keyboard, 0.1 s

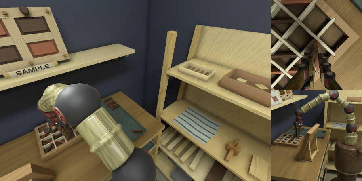R -436 697 492, 2 99 11, 100 -1 -7, 7. Base. Camera 771, 0 59 81, 100 0 0

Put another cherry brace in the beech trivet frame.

> f1 s2 x7
